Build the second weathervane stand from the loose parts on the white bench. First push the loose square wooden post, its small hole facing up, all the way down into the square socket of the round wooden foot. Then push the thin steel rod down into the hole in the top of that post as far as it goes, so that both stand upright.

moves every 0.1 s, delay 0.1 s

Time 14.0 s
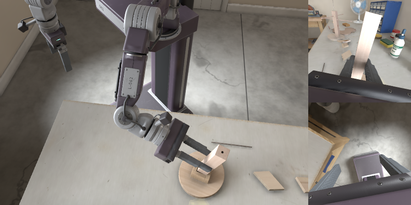C553 R410692445500600500439500580110e430598500 L539684337587532463457516411029e490620409

L497499510488500496500
L498500509490500496500
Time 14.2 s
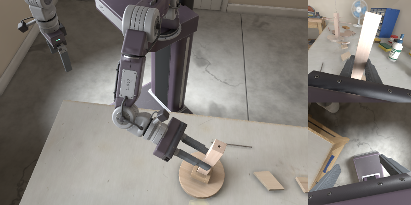C553 R410692445500600500439500580110e430598500 L538684338588526460457508410029e489621409

L499501507492500497500
L500502505495499498500
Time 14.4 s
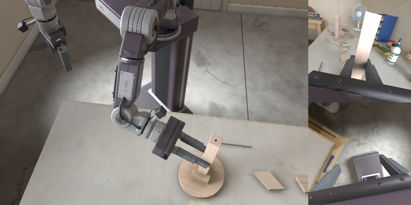C553 R410692445500600500439500580110e430598500 L538684340589520458457503410029e488622409

hold
hold
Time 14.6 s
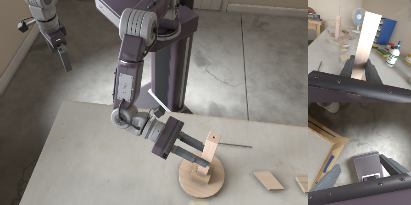C553 R410692445500600500439500580110e430598500 L537685341589517458457500410029e487624409

hold
hold
hold
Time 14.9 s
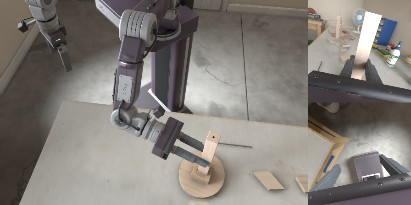C553 R410692445500600500439500580110e430598500 L537685341589517458458500409029e487624409

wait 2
L500504502
L500510502
L500512502
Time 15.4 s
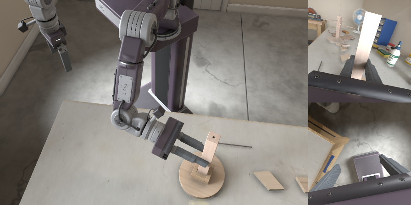C553 R410692445500600500439500580110e430598500 L537686341589517458458500409029e487625409

L501510502
L501507502
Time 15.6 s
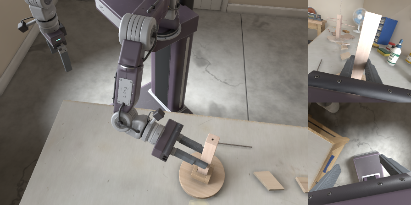C553 R410692445500600500439500580110e430598500 L537689341589517458458500409029e487627408

L500505502
hold
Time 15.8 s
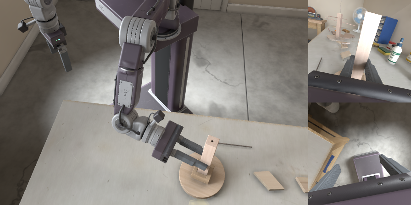C553 R410692445500600500439500580110e430598500 L538691341589517458458500409029e487629407

hold
hold
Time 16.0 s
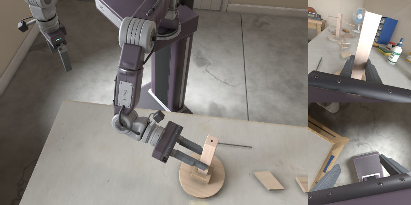C553 R410692445500600500439500580110e430598500 L537691341589516458458499409029e487629407

L501502501501500501519
hold
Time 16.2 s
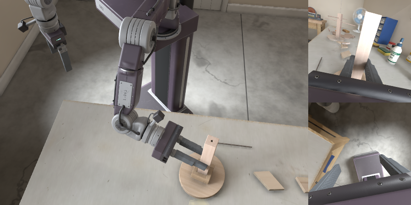C553 R410692445500600500439500580110e430598500 L537691341589516458458499409029e487629407

hold
hold
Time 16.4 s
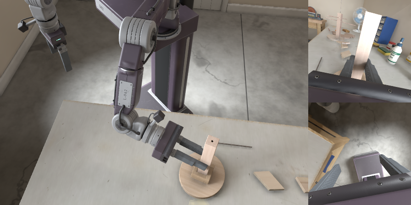C553 R410692445500600500439500580110e430598500 L538691341589517458458499409041e487629407

L498498503
L487493509
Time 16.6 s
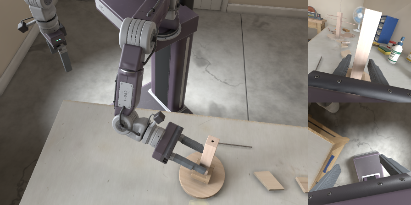C553 R410692445500600500439500580110e430598500 L538692341589517458458500409048e487629407

L476489514
L473489520501499504500
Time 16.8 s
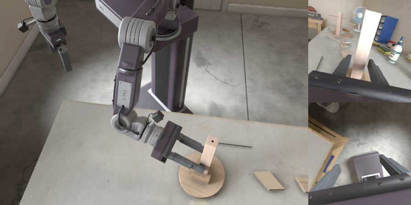C553 R410692445500600500439500580110e430598500 L536691342589517458458500409048e485628408

L477490525503498510500
L487491529504497514500
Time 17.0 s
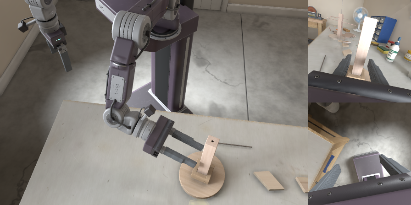C553 R410692445500600500439500580110e430598500 L530689346589519458458499409048e482624410

L497493531505496517500
L505496531505496518500
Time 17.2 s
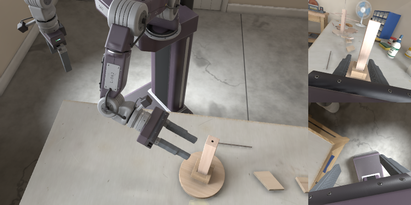C553 R410692445500600500439500580110e430598500 L526687352587529460459498409048e481616414

L511498529505496518480
L515499527506496518500
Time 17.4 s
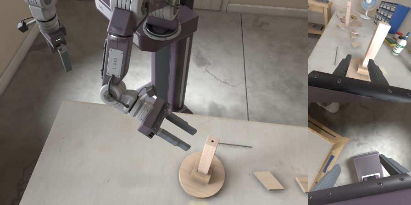C553 R410692445500600500439500580110e430598500 L527686358583542464462496408048e484607419

L518500525506496519500
L521502523506496519500
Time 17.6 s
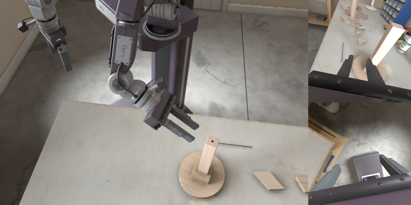C553 R410692445500600500439500580110e430598500 L530686363578554468465495407028e489600423

L523504520506496518500
L523506517506496518500
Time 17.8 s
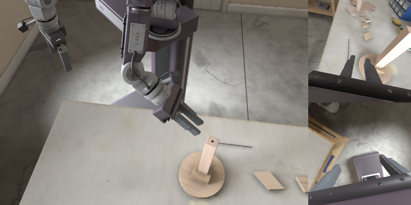C553 R410692445500600500439500580110e430598500 L534687368570565472468494405028e495594428

L524507515505496518500
L524508512505496517500
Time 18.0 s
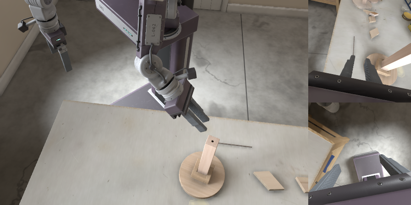C553 R410692445500600500439500580110e430598500 L539689372562575477471494404028e501590431

L524509509505496517500
L524511506505497518500
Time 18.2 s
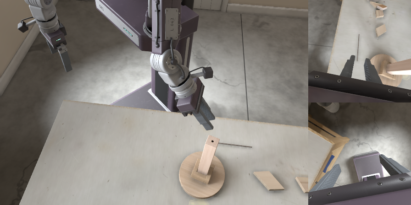C553 R410692445500600500439500580110e430598500 L544691374552583482475494403028e507589433

L524513503505497518500
L522515499505497517500
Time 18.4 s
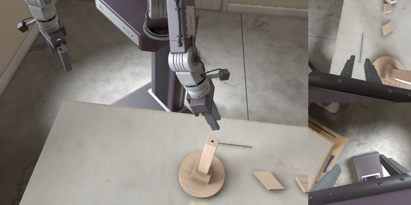C553 R410692445500600500439500580110e430598500 L549693375541590486478495403028e513590432

L520516497506497517500
L517518494506497518500
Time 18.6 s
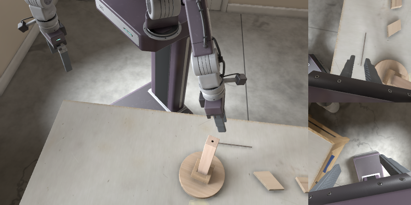C553 R410692445500600500439500580110e430598500 L554696375529595490482496402028e519593430

L513518491505498518500
L509516490503498515500
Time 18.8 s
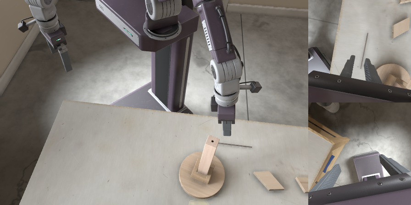C553 R410692445500600500439500580110e430598500 L558700374517599496485498401028e526598426

L505512492502498511500
L502506496
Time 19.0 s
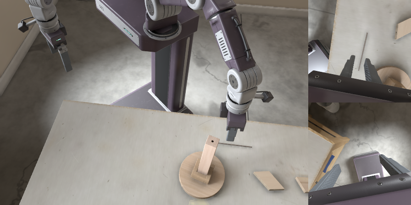C553 R411692445500600500439500580110e430598500 L561704371505600499486500401028e532605422

hold
hold
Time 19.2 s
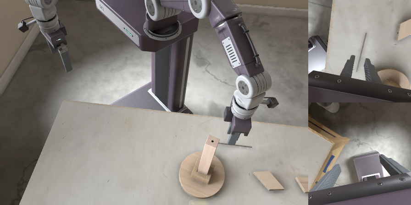C553 R411692445500600500439500580110e430598500 L561706370500600500487500401028e534609421

hold
hold
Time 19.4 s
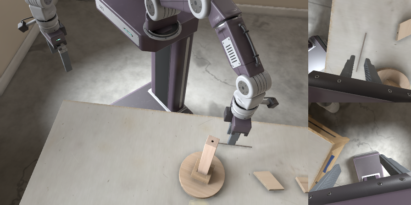C553 R410692445500600500439500580110e430598500 L561706370500600500487500401028e534609421

hold
hold
